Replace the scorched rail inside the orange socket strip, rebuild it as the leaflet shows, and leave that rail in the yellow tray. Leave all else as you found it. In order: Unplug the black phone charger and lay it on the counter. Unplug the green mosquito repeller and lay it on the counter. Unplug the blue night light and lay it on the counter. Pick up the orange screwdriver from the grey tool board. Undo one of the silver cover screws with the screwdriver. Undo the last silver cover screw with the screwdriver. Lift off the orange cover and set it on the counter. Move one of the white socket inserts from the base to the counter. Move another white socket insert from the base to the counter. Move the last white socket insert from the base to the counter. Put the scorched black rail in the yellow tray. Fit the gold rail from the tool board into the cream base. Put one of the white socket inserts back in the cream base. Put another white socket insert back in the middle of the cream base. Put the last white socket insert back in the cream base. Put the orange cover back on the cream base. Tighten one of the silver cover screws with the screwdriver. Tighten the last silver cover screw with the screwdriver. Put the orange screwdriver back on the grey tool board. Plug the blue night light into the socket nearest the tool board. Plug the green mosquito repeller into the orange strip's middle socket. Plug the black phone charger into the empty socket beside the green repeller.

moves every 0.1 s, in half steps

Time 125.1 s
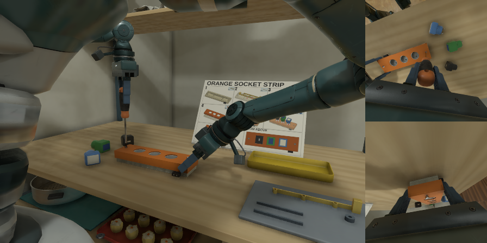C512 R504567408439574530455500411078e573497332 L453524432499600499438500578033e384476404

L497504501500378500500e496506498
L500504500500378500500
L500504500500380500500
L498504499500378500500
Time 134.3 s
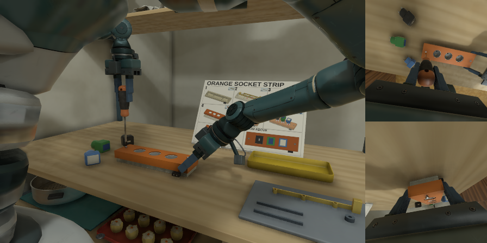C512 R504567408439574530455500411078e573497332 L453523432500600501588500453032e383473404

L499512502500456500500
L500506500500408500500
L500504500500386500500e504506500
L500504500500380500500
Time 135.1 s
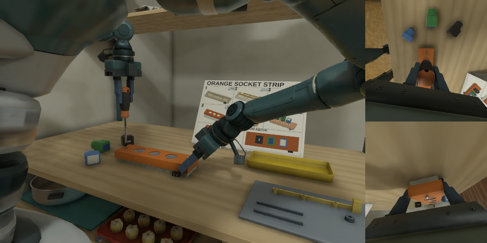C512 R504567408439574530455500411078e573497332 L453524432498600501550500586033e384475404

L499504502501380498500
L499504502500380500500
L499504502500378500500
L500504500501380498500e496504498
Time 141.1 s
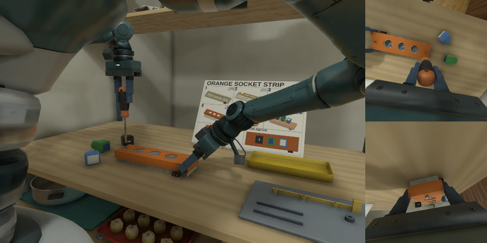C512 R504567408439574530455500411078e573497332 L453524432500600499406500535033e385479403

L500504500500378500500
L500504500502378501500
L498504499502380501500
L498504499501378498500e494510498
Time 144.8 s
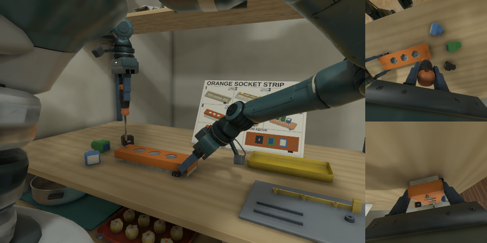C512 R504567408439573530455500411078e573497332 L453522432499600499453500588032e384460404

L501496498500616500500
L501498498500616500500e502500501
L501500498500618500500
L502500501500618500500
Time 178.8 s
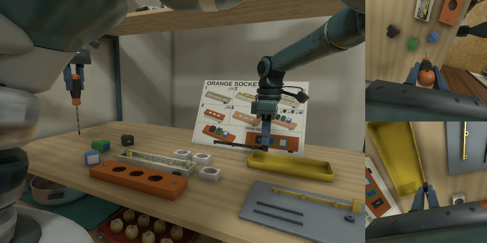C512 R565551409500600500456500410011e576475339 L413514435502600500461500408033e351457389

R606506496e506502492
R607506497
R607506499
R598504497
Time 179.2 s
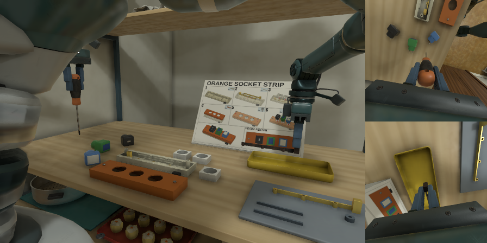C512 R587553409500600500456499410011e576476338 L413514435502600500461500408033e351457389

R586504496
R560504497
R528500501
hold
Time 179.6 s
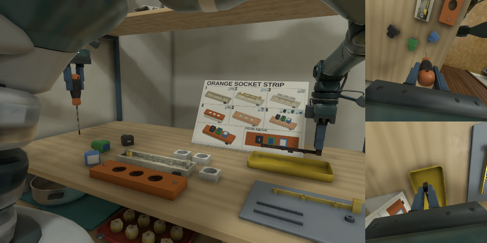C512 R601553408500600500456500410011e574478341 L413514435502600500461500408033e351457389

hold
R500500500
hold
hold
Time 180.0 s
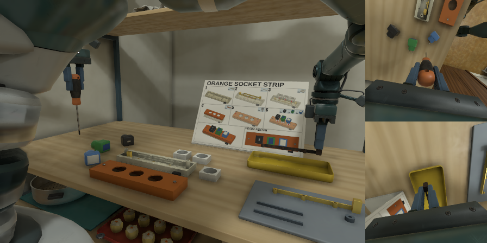C512 R601553408500600500456500410011e574478341 L413514435502600500461500408033e351457389

hold
R497520497500502500500
R495540496500504500500
R497554497
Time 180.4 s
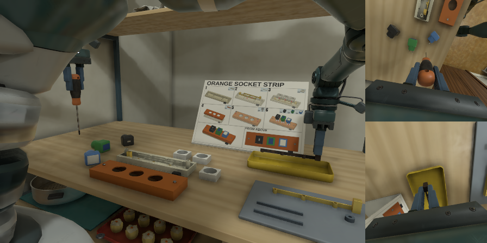C512 R600559408500600500454500411011e573480341 L413514435502600500461500408033e351457389

R498554499
R498544499
R498528499
R501514498
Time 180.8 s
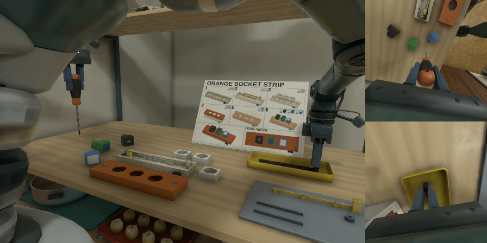C512 R600566407500600500454500411011e571485343 L413514435502600500461500408033e351457389

hold
hold
hold
R500504500499500502516
hold
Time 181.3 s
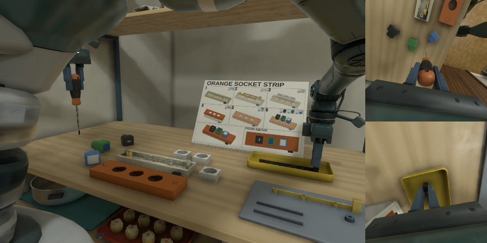C512 R600567407500600500454500411016e570486344 L412514435502600500461500408033e351457389

hold
hold
hold
hold
R500490500
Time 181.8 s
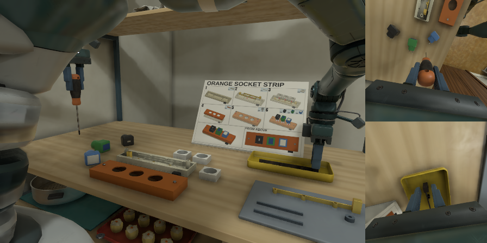C512 R600567407500600500454499411027e570486344 L413514435502600500461500408033e351457389

R500472500e512476492
R500456494
R498450480
R494460456
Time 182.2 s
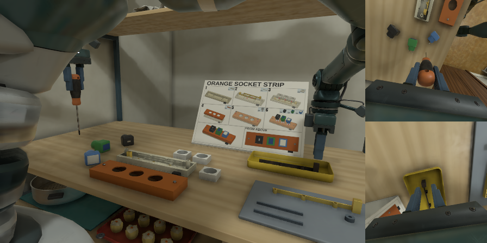C512 R599558405500600500454500411027e575480339 L413514435502600500461500408033e351457389

R490476429
R485492411500500500500
R483502404
R482506402
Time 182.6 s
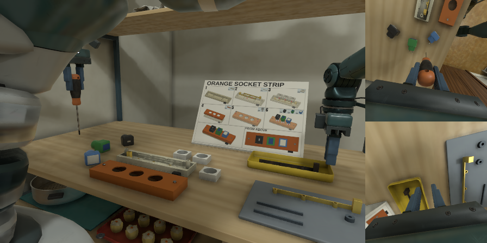C512 R596556386500600500454500411027e584475319 L413514435502600500461500408033e351457389

R484504403499502502500
R484504403
R484504403
R485504411
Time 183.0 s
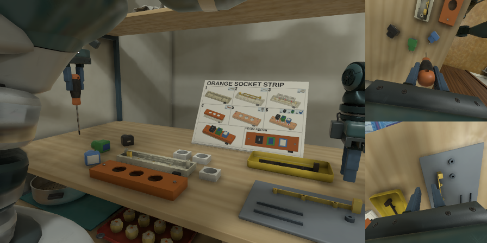C512 R593557365500600500453500411027e587472299 L413514435502600500461500408033e351457389

R488504430
R491502453
R496502479
hold
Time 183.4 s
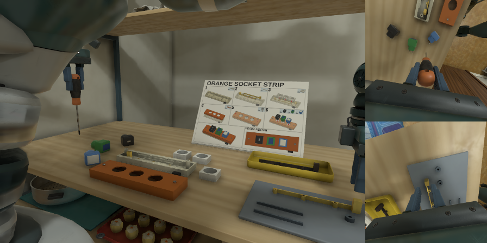C512 R591558357500600500454500411027e586470290 L413514435502600500461500408033e351457389

R500500500500500500500
hold
hold
R499516497
R497532497500502500500
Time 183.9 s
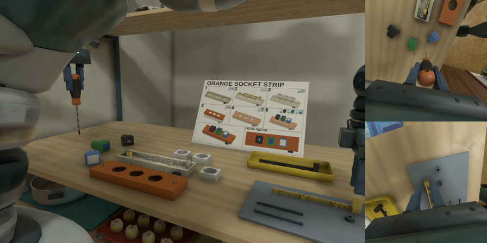C512 R591560356500600500453500412027e586470290 L413514435502600500461500408033e351457389

R499540497
R501536498
R501522498
hold
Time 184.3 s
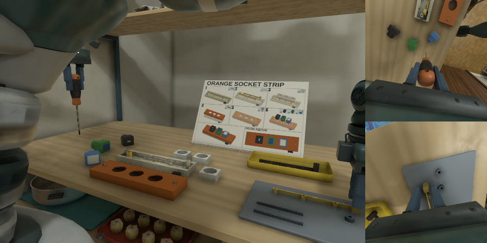C512 R591566356500600500453500412027e586471293 L413514435502600500461500408033e351457389

R500500500
R500500500500500500473
hold
hold
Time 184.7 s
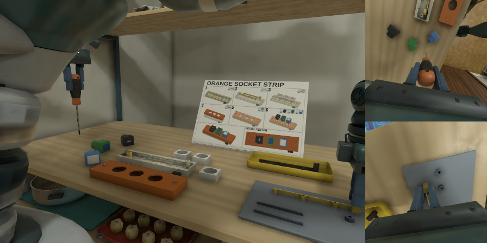C512 R591566356500600500453500412012e586472293 L413514435502600500461500408033e351457389

hold
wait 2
R500496500
R500476500
R499454502
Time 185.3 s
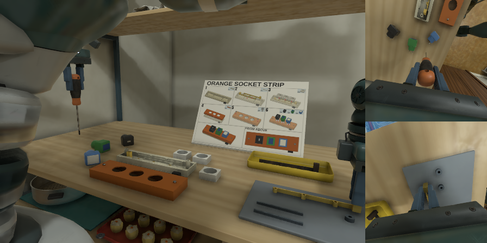C512 R591564356500600500453500412011e586471292 L413514435502600500461500408033e351457389

R494440504
R483438510
R454454528
R425476545
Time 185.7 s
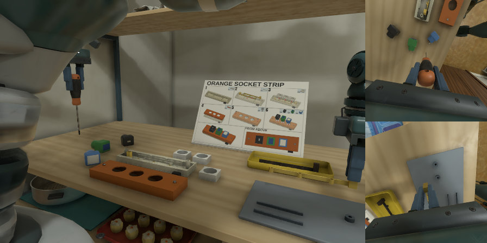C512 R586552359500600500453500412011e586469290 L413514434502600500461500408033e351457389

R410490556498498499500e506508559
R404498560e503510571
R403500562e500510580
R400504558501498503500e494512582
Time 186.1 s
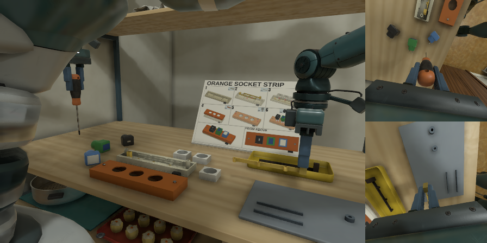C512 R566551372500600499453500412011e586472304 L413514435502600500461500408033e351457389

R404500560
R402500559
R403502557500498500500
R403502557
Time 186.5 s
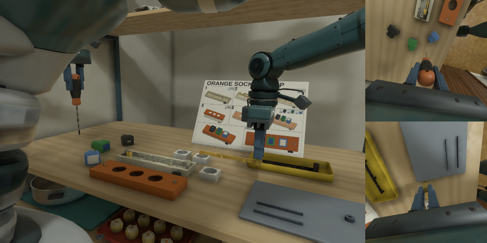C512 R545551384500600500454500411011e583475323 L413514435502600500461500408033e351457389

R404502560
R404500560e454508591
R403500562
R404500560502498501500
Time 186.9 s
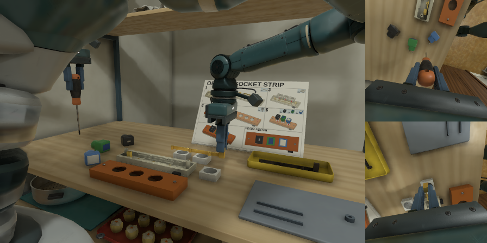C512 R525552397500600500455500411011e573477343 L413514435502600500461500408033e351457389

R403502557
R405504558
R420514547
R437528537
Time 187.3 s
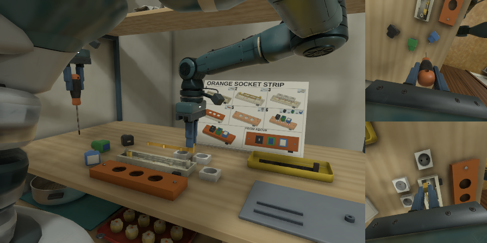C512 R505553409500600500456500410011e558481359 L412514435502600500461500408033e351457389

R466538520
R488540508e480514511
R499526502500498500500
hold
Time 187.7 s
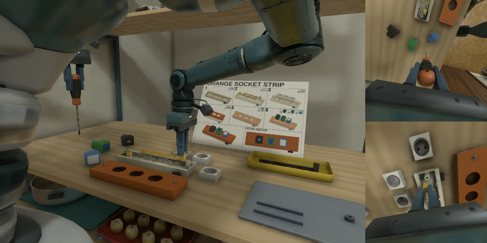C512 R501561412500600500456500410011e552485362 L413514435502600500461500408033e351457389

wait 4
R500500500
hold
hold
R502506501489500511500
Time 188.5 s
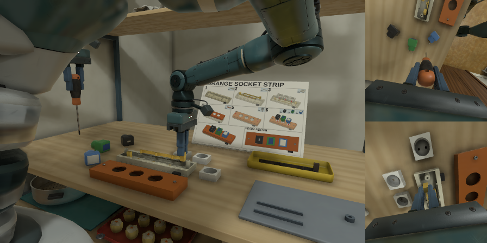C512 R501561412499600499456499410011e552485362 L413514435502600500461500408033e351457389

R504512502480500518500
R506520502483500515500
R504522502
R502518501499500502500
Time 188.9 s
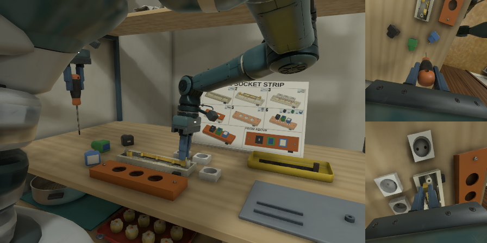C512 R502565412491599489457486411011e551488362 L413514435502600500461500408033e351457389

R502512501
R501508503
R500504504
R498500506503500499500
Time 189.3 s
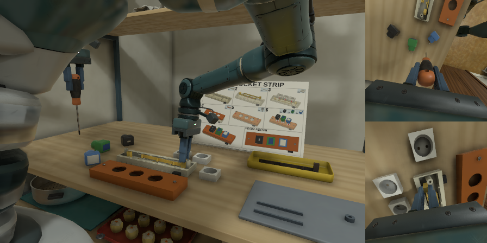C512 R502566413491599489457486411011e550489362 L413514435502600500461500408033e351457389

R496500505
R495500502504500495500
R497498501503502493500
R498498499506502492500
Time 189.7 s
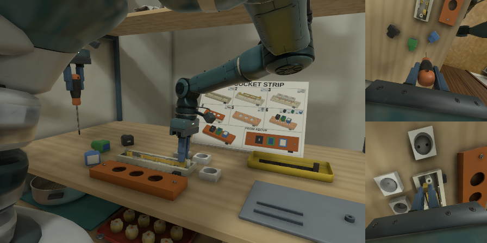C512 R501566413495600492456490411011e549489362 L413514435502600500461500408033e351457389

R498500499508500490500
R499502497510500491500
R497502497511500494500
R499502497506500496500
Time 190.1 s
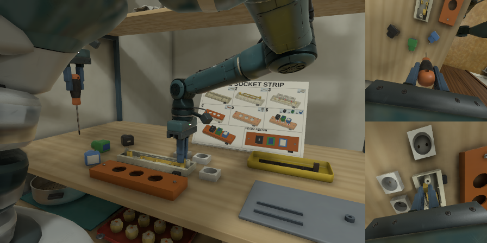C512 R501567413500600500456500410011e550488362 L413514435502600500461500408033e351457389

hold
hold
R500502500501498498511
hold
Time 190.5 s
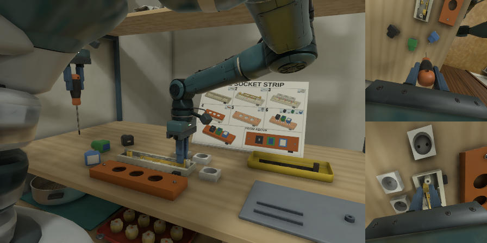C512 R501567413501600500456500410021e550488362 L413514435502600500461500408032e351457389

R500500500498500499500
hold
R500488500
R501468498
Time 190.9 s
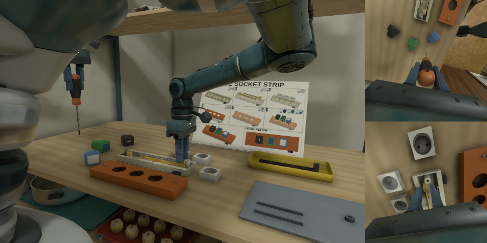C512 R501565413501600499456500410022e550488362 L413514435502600500461500408032e351457389

R502454512500500500540
R501452535
R497464564e465478527
R498486590502500501500e439492538
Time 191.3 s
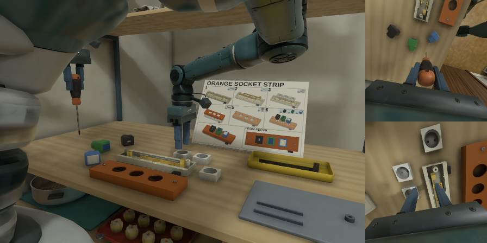C512 R501557422501600499456500410048e547483365 L413514435502600500461500408032e351457389

R498502594e426504537
R498508579e427508530
R498504553
R501502524502500501500
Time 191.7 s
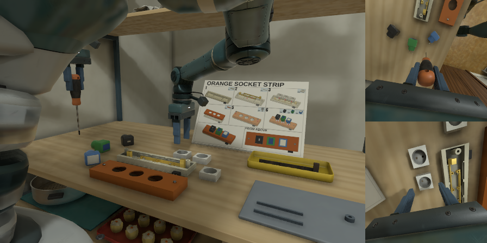C512 R500557437500600499456500410062e533484372 L412514435502600500461500408032e351457389

hold
hold
hold
hold
R500516500
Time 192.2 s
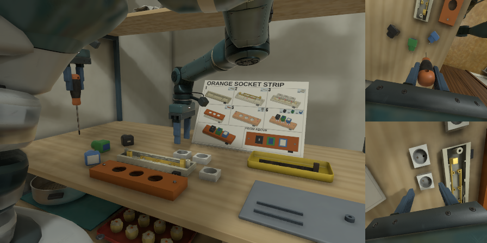C512 R500558437500600500456500410062e533484372 L413514435502600500461500408032e351457389

R502534501
R500544500
R500544500
R502542501
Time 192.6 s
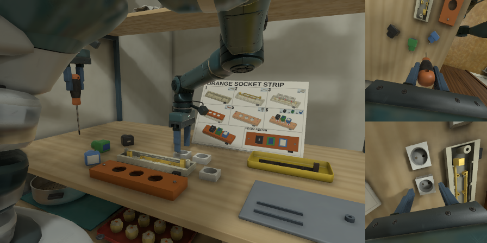C512 R501566437500600500456500410062e530489371 L413514435502600500461500408032e351457389

R502538501
R500522500
R500508500
hold
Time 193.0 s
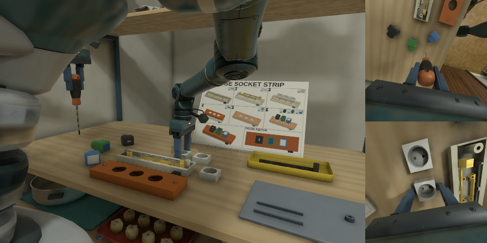C512 R501571437500600500456500410062e527492371 L413514435502600500461500408032e351457389

R500500500500500500460
R500500500500500500460
R500500500500500500460
R500500500500500500460
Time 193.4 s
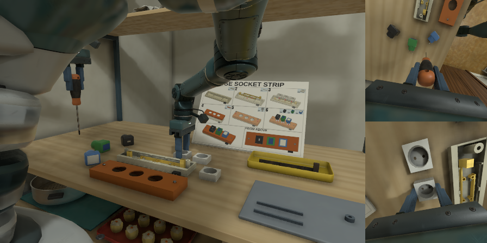C512 R501571437500600500456500410045e527492371 L413514435502600500461500408032e351457389

R500500500500500500490
R500500500500500500490
R500496500500500500490
R500478500
R498456499
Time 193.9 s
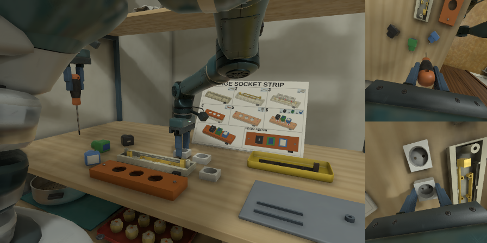C512 R501568437500600500456500410045e528491371 L413514435502600500461500408032e351457389

R491442496
R477442493e515466506
R448456485e496472509
R417472476
